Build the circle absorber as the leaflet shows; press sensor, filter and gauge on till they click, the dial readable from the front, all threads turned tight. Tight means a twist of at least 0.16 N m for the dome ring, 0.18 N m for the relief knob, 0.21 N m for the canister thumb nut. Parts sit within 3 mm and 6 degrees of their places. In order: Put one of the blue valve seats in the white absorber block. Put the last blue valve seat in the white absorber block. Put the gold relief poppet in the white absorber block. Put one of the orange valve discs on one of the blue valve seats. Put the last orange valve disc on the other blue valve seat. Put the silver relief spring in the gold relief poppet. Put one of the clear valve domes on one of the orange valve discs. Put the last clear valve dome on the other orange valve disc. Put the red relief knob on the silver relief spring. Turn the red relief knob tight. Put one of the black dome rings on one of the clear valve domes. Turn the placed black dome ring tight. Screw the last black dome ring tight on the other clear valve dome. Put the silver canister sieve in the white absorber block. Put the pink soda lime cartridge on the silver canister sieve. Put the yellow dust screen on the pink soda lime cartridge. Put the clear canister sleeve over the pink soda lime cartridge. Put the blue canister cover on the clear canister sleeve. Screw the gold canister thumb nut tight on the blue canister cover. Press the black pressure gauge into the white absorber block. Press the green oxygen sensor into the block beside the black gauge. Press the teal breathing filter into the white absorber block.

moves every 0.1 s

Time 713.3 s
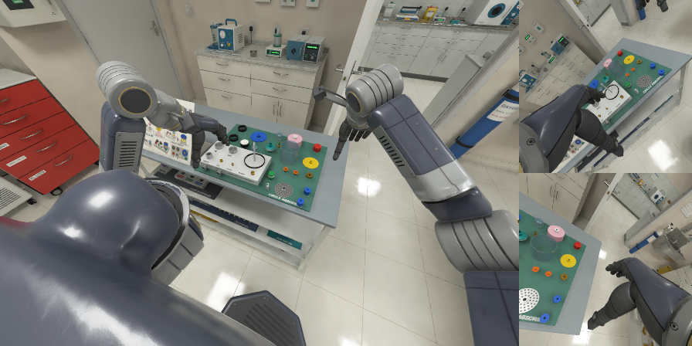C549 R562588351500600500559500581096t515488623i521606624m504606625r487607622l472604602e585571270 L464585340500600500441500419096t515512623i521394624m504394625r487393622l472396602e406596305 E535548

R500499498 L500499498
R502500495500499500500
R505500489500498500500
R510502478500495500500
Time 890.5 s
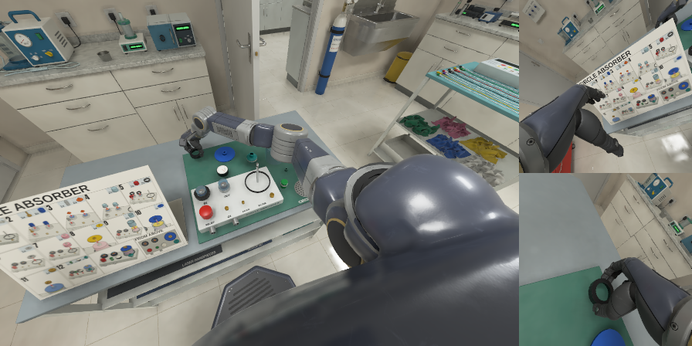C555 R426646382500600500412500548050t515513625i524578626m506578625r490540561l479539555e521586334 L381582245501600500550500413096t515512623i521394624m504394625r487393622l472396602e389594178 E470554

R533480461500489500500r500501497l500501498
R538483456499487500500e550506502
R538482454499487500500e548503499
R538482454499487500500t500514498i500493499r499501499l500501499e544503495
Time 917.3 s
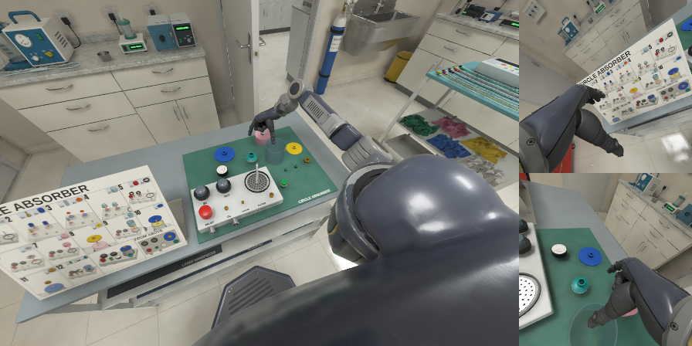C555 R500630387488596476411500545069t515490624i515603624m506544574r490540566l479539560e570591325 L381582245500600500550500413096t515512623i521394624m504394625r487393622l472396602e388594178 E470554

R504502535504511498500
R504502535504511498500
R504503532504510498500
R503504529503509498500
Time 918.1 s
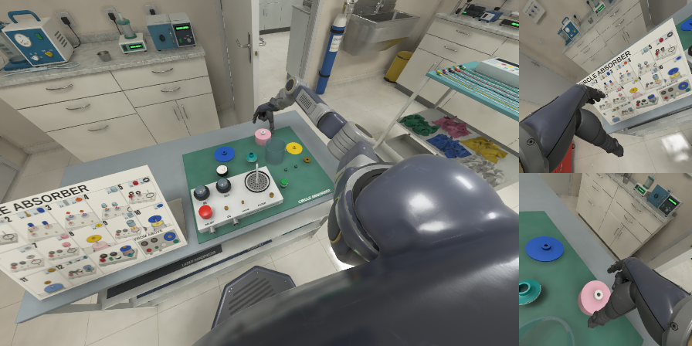C555 R503635412488598487425500566069t515490624i515603624m506544574r490540566l479539560e560586332 L381582245500600500550500413096t515512623i521394624m504394625r487393622l472396602e388594178 E470554

R501511502
R500506500
R500503499
hold
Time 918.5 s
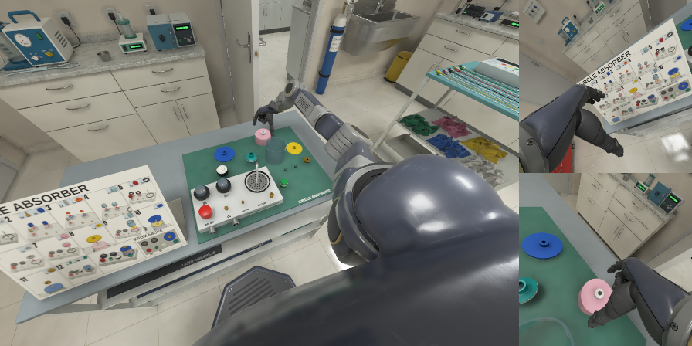C555 R503638412489598487426501567069t515490624i515603624m506544574r490540566l479539560e558587332 L381582245500600500550500413096t515512623i521394624m504394625r487393622l472396602e388593178 E470554

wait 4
R500499498
hold
R501499499
hold
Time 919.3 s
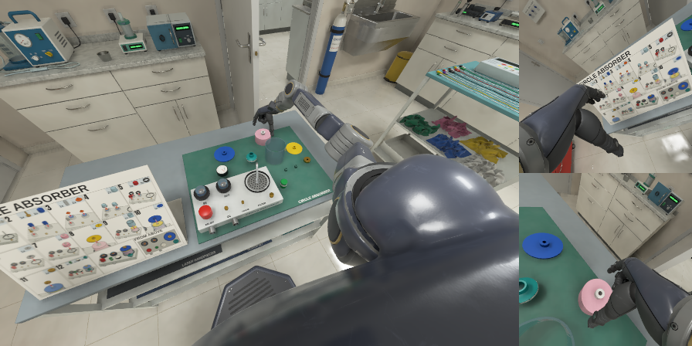C555 R503638412489598487426501567069t515490624i515603624m506544574r490540566l479539560e559587332 L381582245500600500550500413096t515512623i521394624m504394625r487393622l472396602e388594178 E470554

hold
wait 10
R501503499501501500500t500502501i500499501
R501509499
R501514499
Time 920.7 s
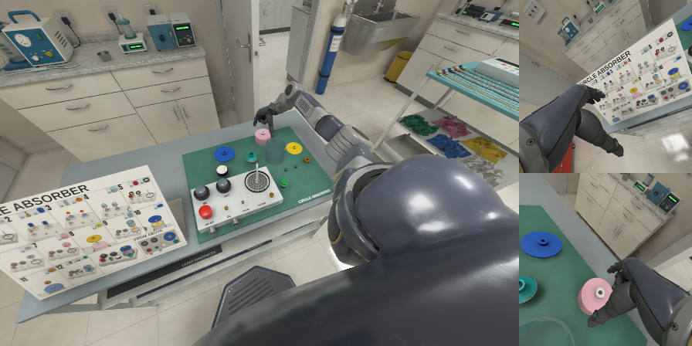C555 R503639412489599488426500567068t515491624i515603624m506544574r490540566l479539560e559588332 L381582245500600500550500413096t515512623i521394624m504394625r487393622l472396602e388594178 E470554

R500517499
R500515499
R500511499t500504500i500496500
R501506499i500495500
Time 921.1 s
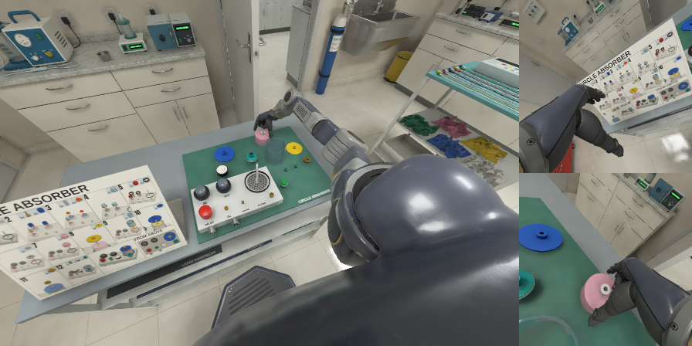C555 R503647412489599487426500567065t515492624i515600625m506544574r490540566l479539560e557591331 L381582245500600500550500413096t515512623i521394624m504394625r487393622l472396602e388594178 E470554

R501503499t500504500i500495500
Ri500494500
Ri500494500
Ri500494499
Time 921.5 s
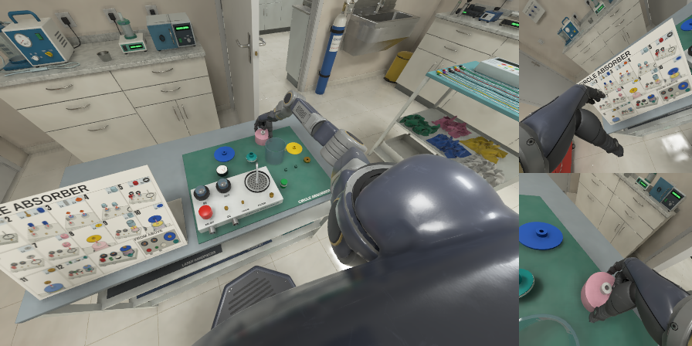C555 R503648412489599487426500567056t515498625i515592625m506544574r490540566l479539560e556591331 L381582245500600500550500413096t515512623i521394624m504394625r487393622l472396602e388594178 E470554

Rt500494499i500495496
Rt499501501i500495501
Rt500509501i501492502m500500497r500501498l500501498
Rt500516502i501488503r500500497l501500497
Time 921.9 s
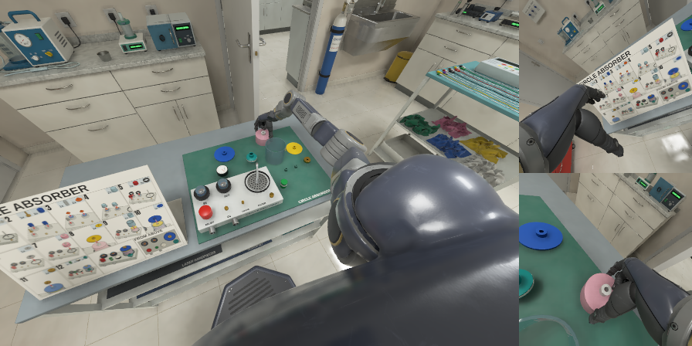C555 R503648412489599488426500567054t515497625i515588625m506544573r490540565l478539559e556591331 L381582245500600500550500413096t515512623i521394624m504394625r487393622l472396602e388594178 E470554

Ri501487500m500500497r500500497l501501497
R500499499t500512501i500486500m500500497r500500497l501501497
R500497499m500500497r500500497
R500491499i501488500m500500497r500500497l500500498
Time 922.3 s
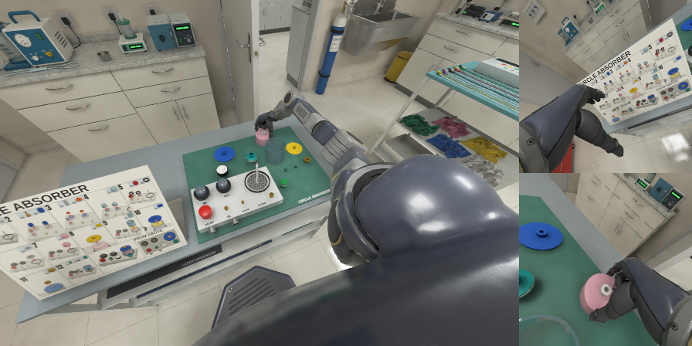C555 R503647412489599488426500567051t515499625i515587626m506544569r490540561l479540555e556591331 L381582245500600500550500413096t515512623i521394624m504394625r487393622l472396602e388594178 E470554

R500483499t501512501m500500497r500500497l500500498
R500468494500499500500
R499456487m500500497r500501497l500501498e519486499
R498451476500497500500e526486495
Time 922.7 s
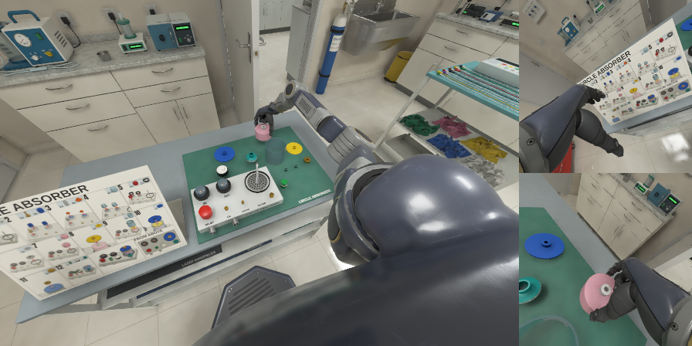C555 R503638411489599487426500567051t515499625i516587626m506544566r490540559l479540553e562587330 L381582245500600500550500413096t515512623i521394624m504394625r487393622l472396602e388593178 E470554

R497452464500495501500e528490492
R496457455500494501500m500501498r500501499l500501499e528495488
R495463449499493500500e526497486
R495469445499493500500e523498486
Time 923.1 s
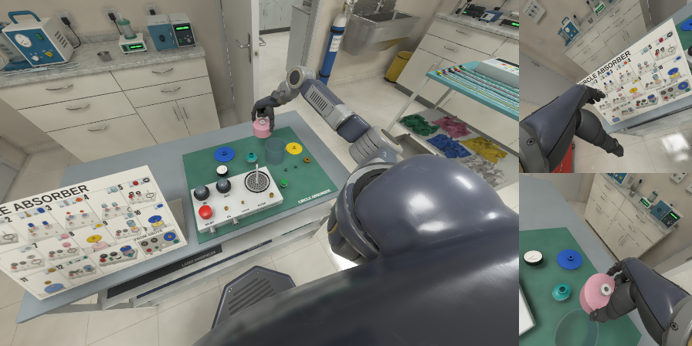C555 R500617392490599487420499560052t515499625i516587626m506545563r490542557l478542551e574585325 L381582245500600500550500413096t515512623i521394624m504394625r487393622l472396602e388594178 E470554

R495473443499493500500r499501499e521499486
R494477441499492500500e518501486
R494481440499492500500e515502487
R494484440499492500500e513502488
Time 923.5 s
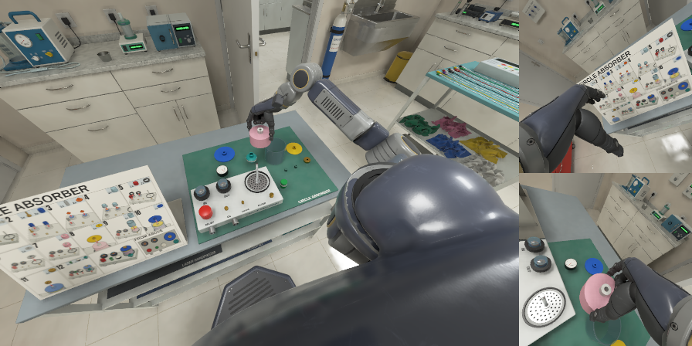C555 R498607367492599486414500551052t515499625i516587626m506545563r490542556l478542551e583585319 L381582245500600500550500413096t515512623i521394624m504394625r487393622l472396602e388594178 E470554

R494488441499492500500e511503489
R494494448499493501500e508505490
R496499460499495501500e506506491
R498504476499497500500
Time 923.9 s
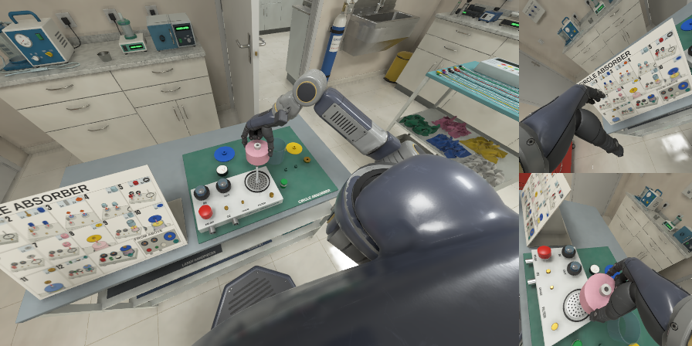C555 R496604345493599485410500543052t515499625i516587626m506545563r490543556l478542551e588587314 L381582245500600500550500413096t515512623i521394624m504394625r487393622l472396602e388594178 E470554

R499507490499498500500
R500506497
R500504499
hold
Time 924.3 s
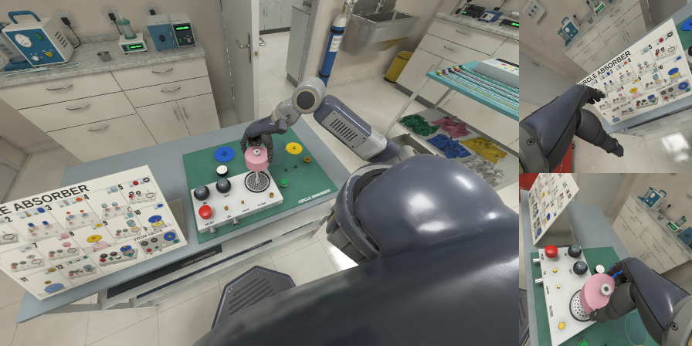C555 R495607342493599484409500541052t515499625i516587626m506545563r490543556l478542551e588589312 L381582245500600500550500413096t515512623i521394624m504394625r487393622l472396602e388594178 E470554

hold
hold
R501500500501500501500
R500501501502499502500
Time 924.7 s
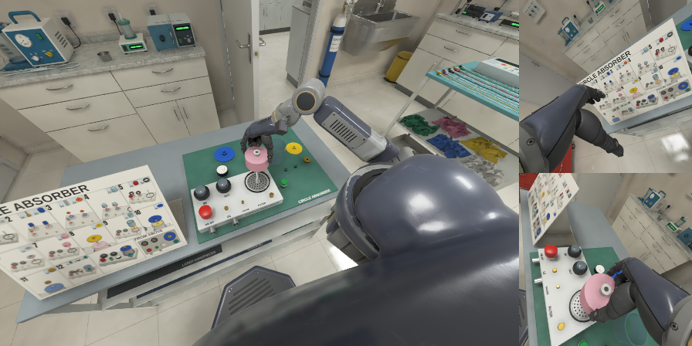C555 R495607342492599485409499541052t515499625i516587626m506545563r490543556l478542551e588589312 L381582245500600500550500413096t515512623i521394624m504394625r487393622l472396602e388594178 E470554

R500502500
R500503500
R501503500
R501502499
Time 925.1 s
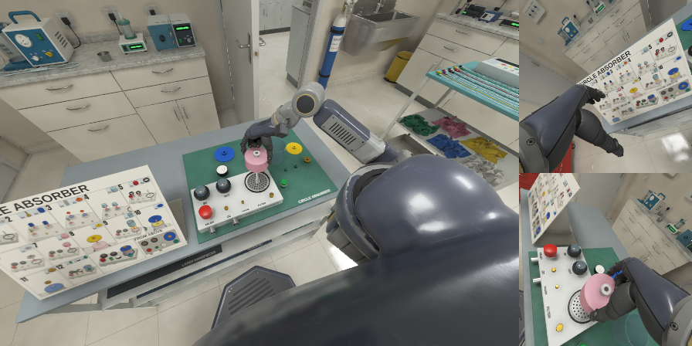C555 R495609343491599486409498540052t515499625i516587626m506545563r490543556l478542551e588591311 L381582245500600500550500413096t515512623i521394624m504394625r487393622l472396602e388594178 E470554

Rt502512501i500487499r500501500
hold
hold
R500504499
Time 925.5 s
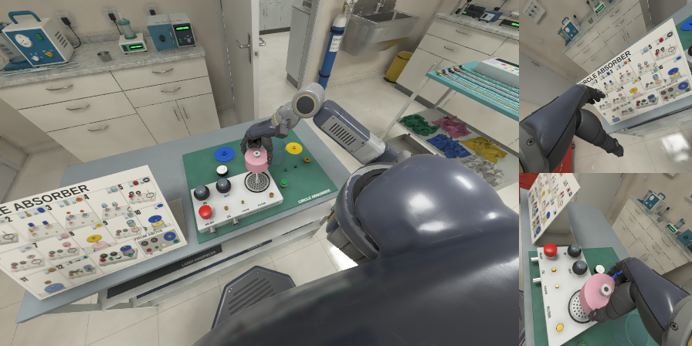C555 R495609343491599486409498540052t517499625i515586625m506545563r490543556l478542551e588591311 L381582245500600500550500413096t515512623i521394624m504394625r487393622l472396602e388594178 E470554

R500510499
R501519499t500513501i501488500
R501526500e501514488
R501530499e500514487
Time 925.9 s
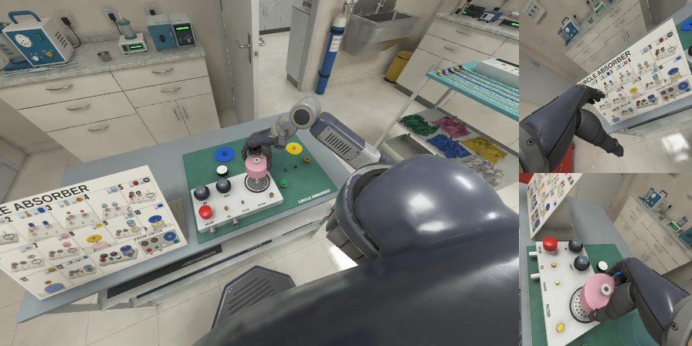C555 R495619343491599486409498540052t516499625i515587625m506545563r490543556l478542551e588596307 L381582245500600500550500413096t515512623i521394624m504394625r487393622l472396602e388594178 E470554

R501530499e499515487
R500529499t499512501e499516487
R500526499e498513489
R501519500e499509492
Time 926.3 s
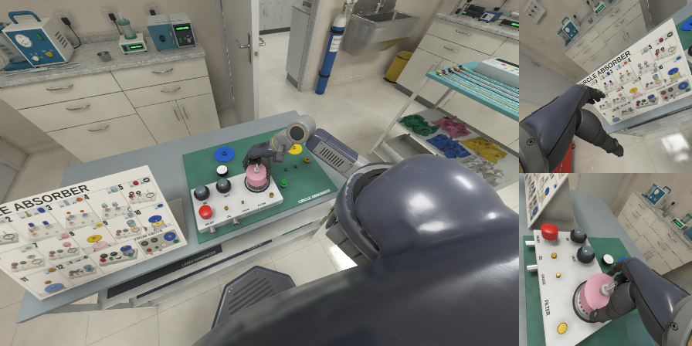C555 R495632343491599486409498540051t515500625i515587626m506545563r490543556l478542551e587603302 L381582245500600500550500413096t515512623i521394624m504394625r487393622l472396602e388594178 E470554

R501511500e499505495
R500505499e500502498
hold
hold
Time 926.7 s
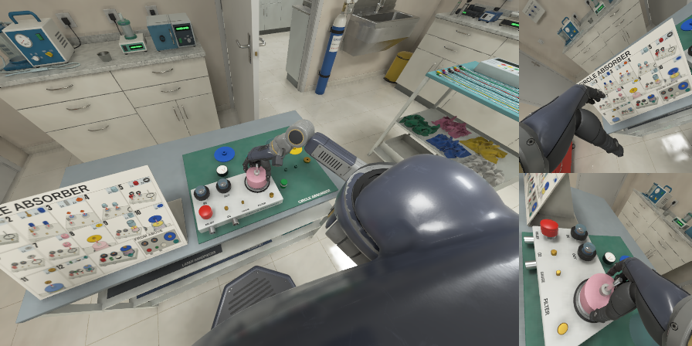C555 R495634343491599486409498540051t515500625i515587626m506545563r490543556l478542551e587604300 L381582245500600500550500413096t515512623i521394624m504394625r487393622l472396602e388594178 E470554

hold
R501499500t500506501i500494500
R501500500t499500500i500499500
Rt500499500i500502500
Rt500498500i500503500
R501496499t500497500i500504500
R501492499t500493499i500511500m500499503r500499502l500499501
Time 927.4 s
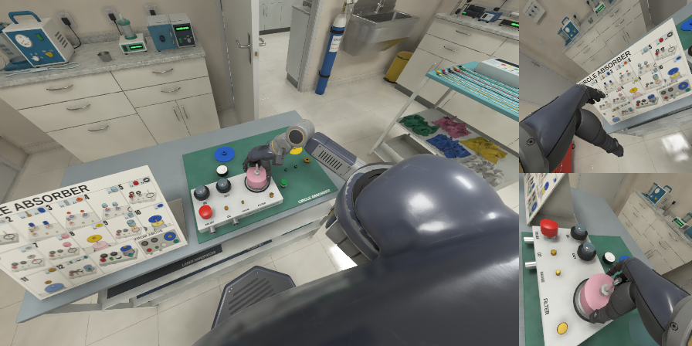C555 R495634343491599486409498540057t515496625i515591625m506545563r490543556l478542551e587604301 L381582245500600500550500413096t515512623i521394624m504394625r487393622l472396602e388594178 E470554

R502487501t500493498i500512499m500499507r500500504l501498505
R505484505t500503500i500499500m500499511r500497510l501497508
R510485511500501500500t500512500i500489499
R516488518t500512499i500493499
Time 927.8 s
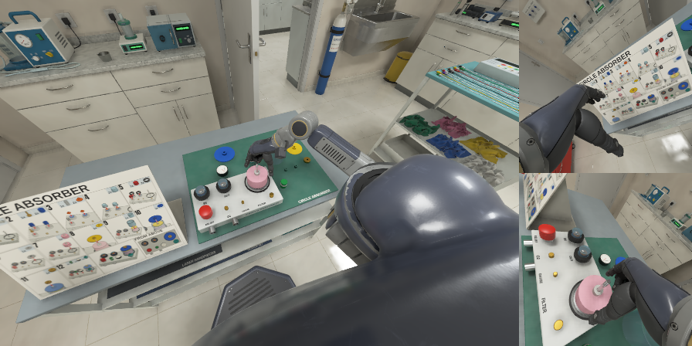C555 R497628346492599486409498541056t515497625i515593627m506543573r490540565l479539559e588601303 L381582245500600500550500413096t515512623i521394624m504394625r487393622l472396602e388594178 E470554

R522492525500502500500t500510495i500497497r500500501
R526496529500502500500t500510489i500492486e505491503
R527498531500502500500t501511484i501488482e504490504
R528498532500502500500t501510487i501490486e502491505
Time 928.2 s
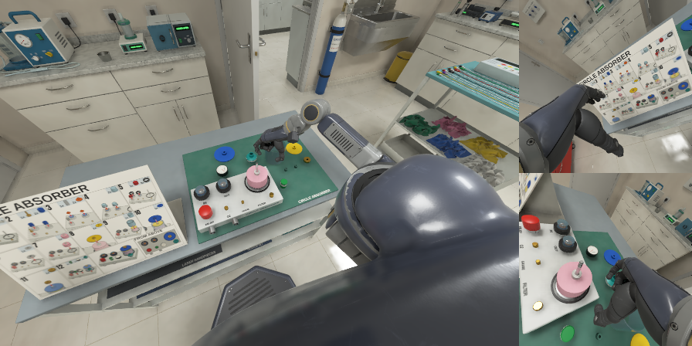C555 R507626358491599486410498543034t516512614i515580613m506544574r490540566l479539559e589597304 L381582245500600500550500413096t515512623i521394624m504394625r487393622l472396602e388594178 E470554

R528500532t502512492i502491494e500493506
R528503532500502499500t501507499i501497500e499493508
R527505532t500502499i501497499m500500499r500500499e498493509
R527507531500502500500i500497500m500500501r501500500
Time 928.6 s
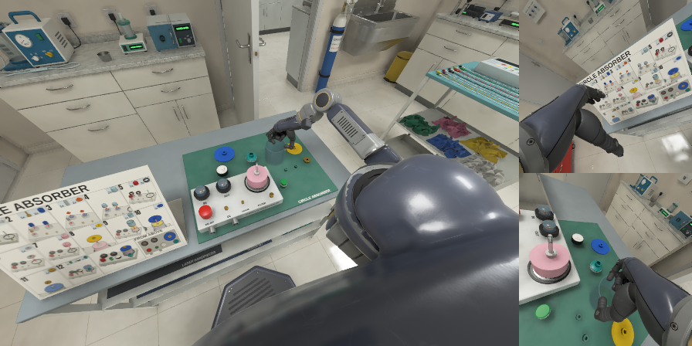C555 R520627372491599486411499546021t517522607i517573608m506544574r490540566l479539559e589594307 L381582245500600500550500413096t515512623i521394624m504394625r487393622l472396602e388594178 E470554

R527509531500502500500t500501500i500495500m500500501r500500501
R526511530500502499500t500502500m500500501
R525514529500502499500t500501500i500499500r499500500
R524516527t500503499i500497499m500500498r500500499l500500499e491494513
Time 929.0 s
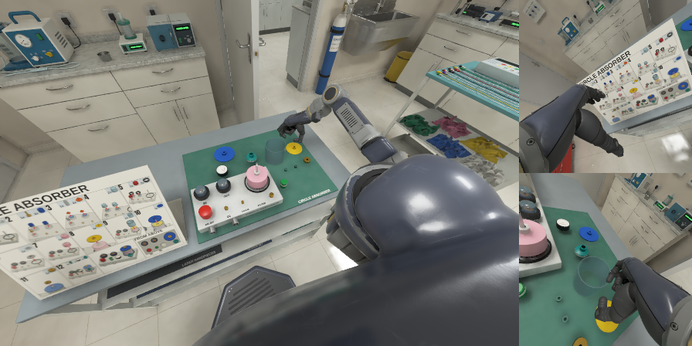C555 R531632386491598485412500548018t516523606i517569608m506543575r490540566l479539559e586592312 L381582245500600500550500413096t515512623i521394624m504394625r487393622l472396602e388594178 E470554

R521517523500501500500t500502500i500500499m500500499l501500500e491495512
R516518518500502500500i500498499e490498511
R512518513i500501500l500500501
R509518510t501500500
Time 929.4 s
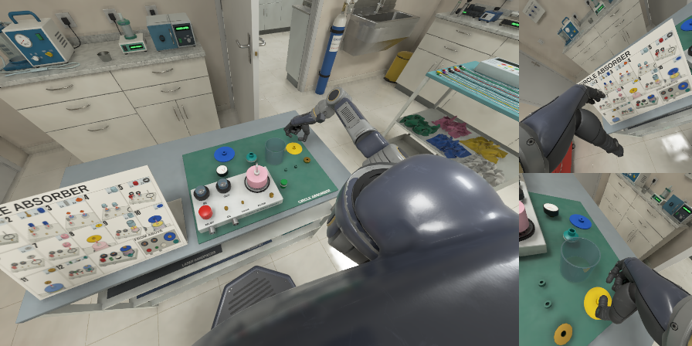C555 R539640394491598485413500550015t516525606i517567607m506543574r490540566l479539559e582591317 L381582245500600500550500413096t515512623i521394624m504394625r487393622l472396602e388594178 E470554

R506518507
R504518505
R504519503
R502518501
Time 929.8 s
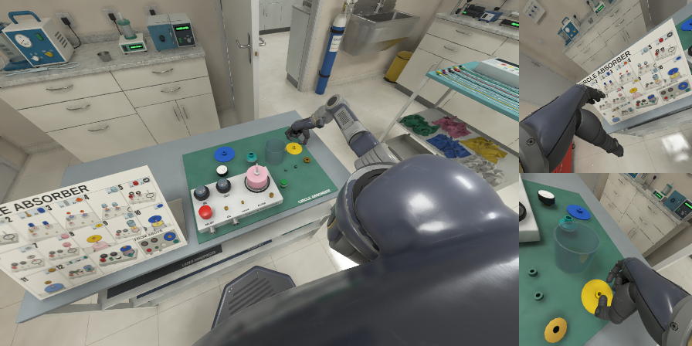C555 R541649397491598485413500550016t517525606i517568607m506543574r490540566l478539560e578593319 L381582245500600500550500413096t515512623i521394624m504394625r487393622l472396602e388594178 E470554

R501514500
R500509499
hold
R501500499
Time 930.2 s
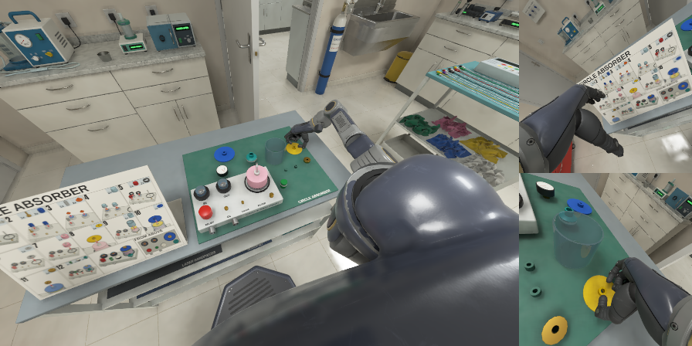C555 R541653397491598485413500550016t517525606i517568607m506543574r490540566l478539560e576595319 L381582245500600500550500413096t515512623i521394624m504394625r487393622l472396602e388594178 E470554

hold
hold
R499503499t500501500
R499506500500500499500t500503499i500498499m500500499l500500499
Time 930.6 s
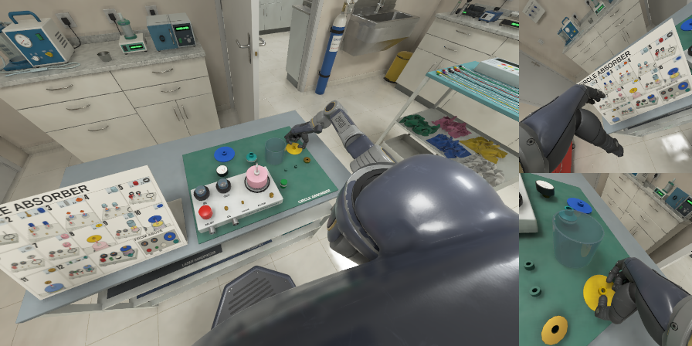C555 R541655397491598485413500550015t517525606i517568607m506543574r490540566l478539560e576595319 L381582245500600500550500413096t515512623i521394624m504394625r487393622l472396602e388594178 E470554

R499508500t500502500i500499501m500500501l501500500
R500508499t500502500i500498500m500500499l501500499
R500506499t500502501i500498501m500500501l501500500
R500503499t500503500i500495500
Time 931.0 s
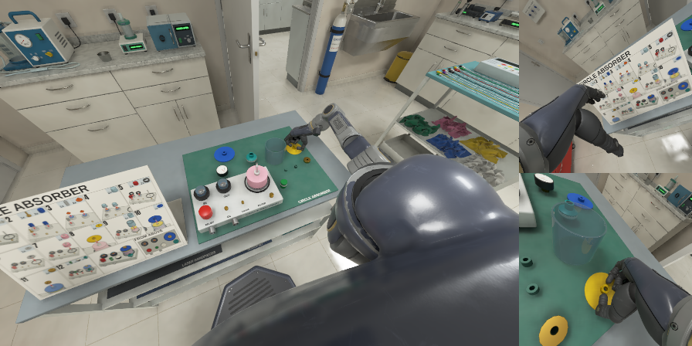C555 R541658398492599485413500550011t517528607i517566608m506543574r490540566l479539559e574596320 L381582245500600500550500413096t515512623i521394624m504394625r487393622l472396602e388594178 E470554

Rt500503500r500500501
Rt500503500i501495500
Rt500503500i501495500
Ri501495500
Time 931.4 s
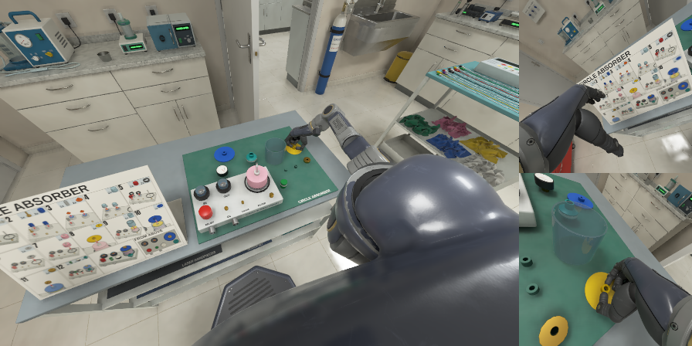C555 R541658398492599485413500550006t517531607i518561608m506543574r490540566l479539559e574596320 L381582245500600500550500413096t515512623i521394624m504394625r487393622l472396602e388594178 E470554

Rt500499499i500499499r500500499
Rt500501498i500498498m500500497r500500497l500500498
Rl500500497
Rt501504499i501497499m500500497r500500497
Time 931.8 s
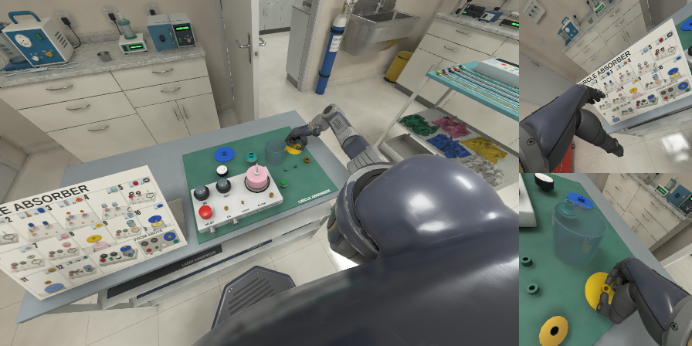C555 R541658398492599485413500550006t517531606i518560607m506543572r490540564l479539557e574596320 L381582245500600500550500413096t515512623i521394624m504394625r487393622l472396602e388594178 E470554

R500498499m500500497r500500497l500500497
R500496499i500497499m500500497
R500490499t500502499m500500497r500501498l500501498
R500482499m500500497r500501498e508493499
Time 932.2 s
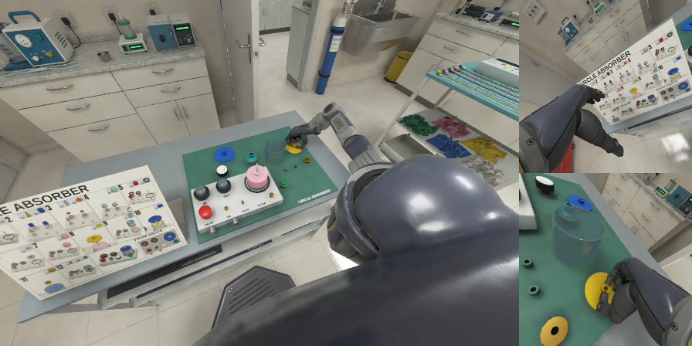C555 R541656397492599485413500550005t518532606i518560608m506543568r490540561l479539555e575596319 L381582245500600500550500413096t515512623i521394624m504394625r487393622l472396602e388594178 E470554

R499468497e513489497
R496454494e516487495
R488448485m500501500r499501499l500501499e519488491
R481448475500499500500e520490488
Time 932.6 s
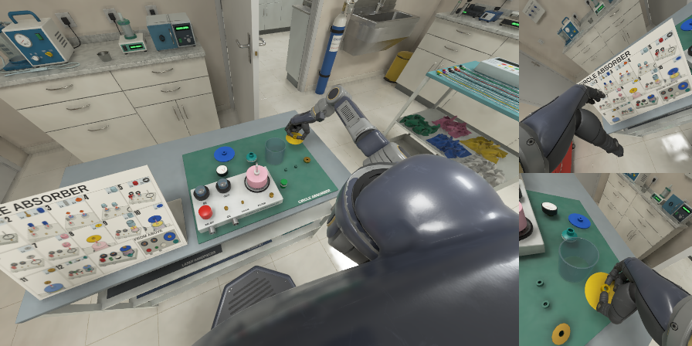C555 R537635393492599485413500550005t518532606i518561608m506544566r490541559l478541554e582590317 L381582245500600500550500413096t515512623i521394624m504394625r487393622l472396602e388594178 E470554

R473455466500498500500e518494486
R468463460500498500500e514498487
R464470456499497501500e511500488
R463475454499497501500e508501490
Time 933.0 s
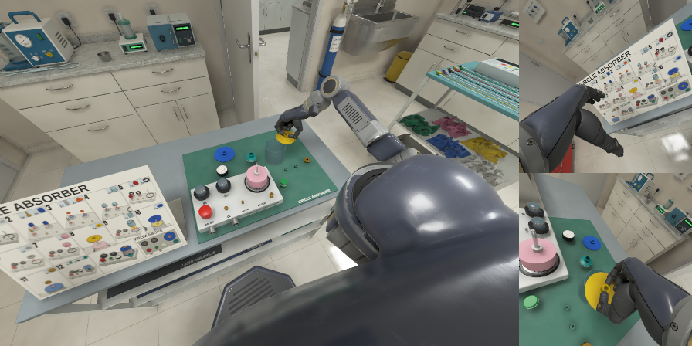C555 R523620376493599485412500547005t518532606i518561608m506544567r490541559l478541553e589589311 L381582245500600500550500413096t515512623i521394624m504394625r487393622l472396602e388594178 E470554

R462480452499497500500e505502493
R461483451500497500500e502502496
R460488451500497501500e500502499
R461492452499497501500e498502502
